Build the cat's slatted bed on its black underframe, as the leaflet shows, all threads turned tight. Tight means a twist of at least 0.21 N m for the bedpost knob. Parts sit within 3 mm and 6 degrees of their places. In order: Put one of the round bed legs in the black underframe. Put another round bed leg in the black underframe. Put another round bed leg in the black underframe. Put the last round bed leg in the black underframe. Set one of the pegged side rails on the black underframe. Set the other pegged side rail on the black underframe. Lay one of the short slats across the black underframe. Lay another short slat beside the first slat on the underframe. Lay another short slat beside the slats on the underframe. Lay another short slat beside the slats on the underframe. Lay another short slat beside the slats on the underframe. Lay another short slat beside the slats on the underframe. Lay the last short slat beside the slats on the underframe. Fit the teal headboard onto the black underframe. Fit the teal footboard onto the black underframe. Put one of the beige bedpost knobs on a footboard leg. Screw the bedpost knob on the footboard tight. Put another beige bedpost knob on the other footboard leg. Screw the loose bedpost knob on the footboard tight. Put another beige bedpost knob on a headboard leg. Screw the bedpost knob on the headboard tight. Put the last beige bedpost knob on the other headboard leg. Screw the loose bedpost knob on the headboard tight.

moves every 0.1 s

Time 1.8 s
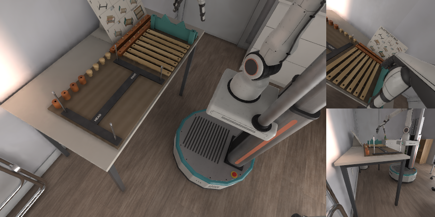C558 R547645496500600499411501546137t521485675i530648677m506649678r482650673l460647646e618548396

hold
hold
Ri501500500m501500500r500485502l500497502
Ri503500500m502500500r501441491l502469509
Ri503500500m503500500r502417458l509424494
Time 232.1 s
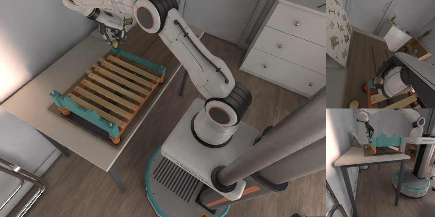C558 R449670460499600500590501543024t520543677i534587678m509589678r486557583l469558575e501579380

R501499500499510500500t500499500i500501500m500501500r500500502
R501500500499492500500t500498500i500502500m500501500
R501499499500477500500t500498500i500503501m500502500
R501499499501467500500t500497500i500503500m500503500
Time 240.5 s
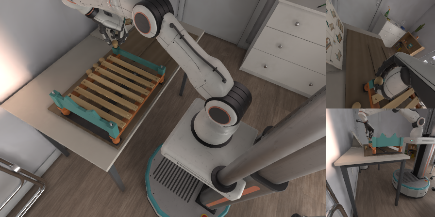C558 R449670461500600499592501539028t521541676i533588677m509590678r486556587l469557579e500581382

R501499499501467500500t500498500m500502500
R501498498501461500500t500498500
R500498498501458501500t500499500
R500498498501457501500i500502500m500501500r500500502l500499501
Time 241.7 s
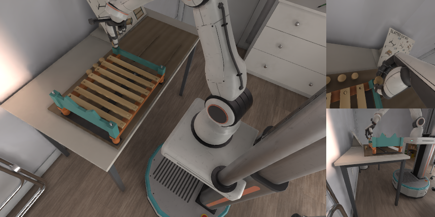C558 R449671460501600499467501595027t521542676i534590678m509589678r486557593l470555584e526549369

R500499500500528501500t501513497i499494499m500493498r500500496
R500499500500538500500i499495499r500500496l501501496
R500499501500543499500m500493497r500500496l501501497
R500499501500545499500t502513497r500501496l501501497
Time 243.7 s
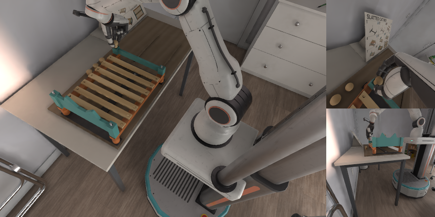C558 R449671460501600499515501599032t521539677i533592678m509592678r486557589l470556580e518554370

R501498499501456501500m500494500
R502498499500467502500t500499500i500496500m500499499
R502498500500481502500t500502499i500501500m500498499
R501499500500497501500t500507498i500498499m499495498r500500498l500500499
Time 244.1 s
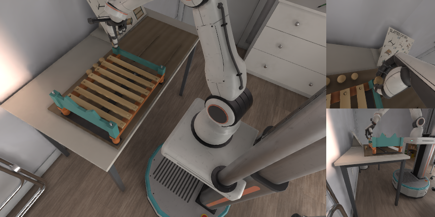C558 R449671460501600499466501594027t522541677i534589678m509589678r486557594l470555585e526549369

R500499500500511501500t500513497i499496499m499493498r500500496l501500496
R500499500500526501500t501515496i499494498m500492497r500500496
R500498500500537500500r500500496l501501496
R500499500500542499500r500500496l501501496
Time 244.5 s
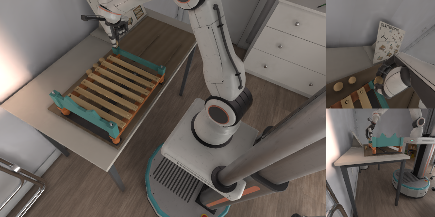C558 R449671460499600499498501600024t521543676i533588677m509588678r486557589l470556581e522552369

R500498501500545499500r500500496
R500498501500545499500r499501496l500501497
R501499501500544499500r499501496l500501497
R501498501499543499500
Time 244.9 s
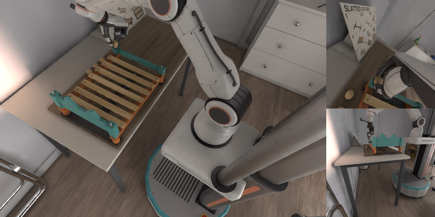C558 R449671460499600500560501580024t521543676i533588677m509588678r486558584l470557576e509563373

R501498501499542499500r500501496l500501497
R501499501499537499500t501509498i500497499m499496498r500501499l500500499
R501499501499528499500t500501500i500499500m500499500r500500501l500500501
R501499501499519500500t500499500i500501500m500501500
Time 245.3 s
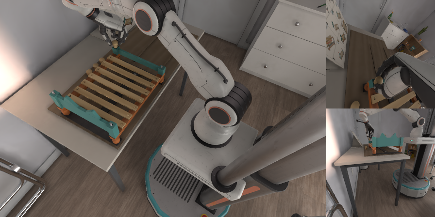C558 R449671460500600500593500538025t520542677i534588677m509589678r486558582l469558574e500581382

R501499500500510500500t501499500i500502500m500501500
Rt501498500i500503500m500502500
R501500499499500500500t501498500i500503500m500502500
Rt500498500i500501500
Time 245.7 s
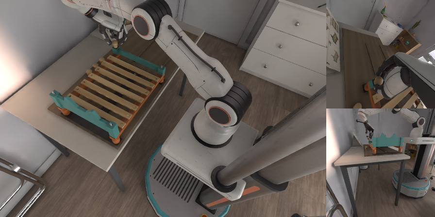C558 R449670460500600499596500529030t521540677i534591677m509591678r486558583l469558575e499585383

Ri500501500m500503499r500499503l500499502
R501499500500497500500i500502501r500500505l501497504
R501499500501490500500t501500500m500502500r500500505l501498504
R501498499501480500500r500500506l501498504
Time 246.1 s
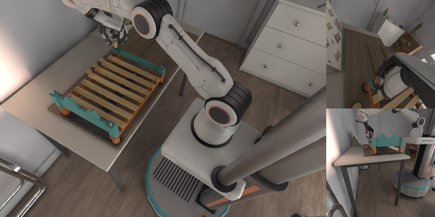C558 R449671461500600499593500536034t521539677i534593678m509594678r486557588l470555579e499583382

R501498498500470500500i500501500r500500503l501500502
R500498498500463501500r500500503l501500503
R500498499501459501500r500500503
R501498498501456501500l500500502
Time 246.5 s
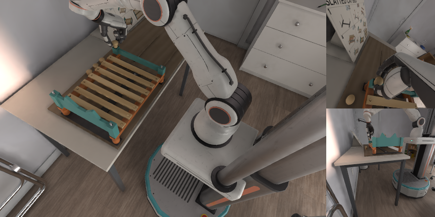C558 R449671461500600499563501577034t521539677i534594678m509595678r486557592l470555583e508566375

R501498498501455501500l500500502
R501498498501456501500t500502500i500498500m500497500
R501498498501455501500t500505500i500495500m500494500
R501498498501455501500t500505500i500495500
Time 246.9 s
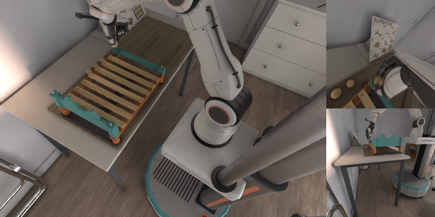C558 R449671460501600499500501600030t522541677i534592678m509592678r486557594l470555585e520553369

R502498499501466502500t500505500i500495500m500494500
R502498500501477502500t499499500i500495500m500499500
R501498500500493502500t500504499i500498500m500497499
R500499500500508501500t500510497i499497498m500496497r500500496l500501497
